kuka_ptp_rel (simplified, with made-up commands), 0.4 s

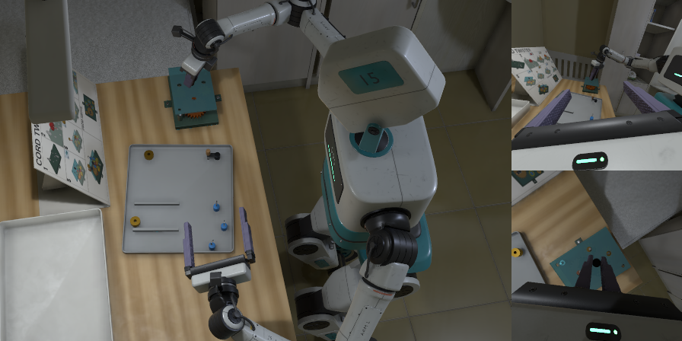R joints 54 70 -45 106 -112 97 64, 471 -437 90, 21 -15 -97, -59 -80 0, 19. L joints 30 45 -14 105 -53 72 -37, 438 107 259, 2 -99 -10, -94 -6 33, 128. Torso joints 308. Base. Camera 491 847 1814, -9 -49 -87, -99 10 5

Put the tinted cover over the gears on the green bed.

R: PTP_REL {A1 -1.70, A2 0.30, A3 -0.56, A4 -0.24, A5 -0.77, A6 -2.20, A7 0.00}
R: GRIP(0.4)
